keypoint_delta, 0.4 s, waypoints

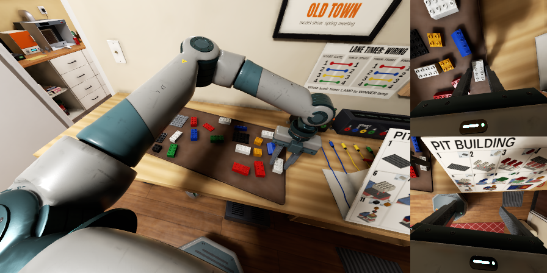R 541 247 80, 0 100 0, 92 0 -39, 128. L 297 472 309, 1 100 0, 90 0 -43, 42. Base. Head 23 46. Camera 500, 0 72 70, 100 0 0

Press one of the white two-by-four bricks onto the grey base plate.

R500500500500500500500500500 L500500500461500517537500481 B500500500
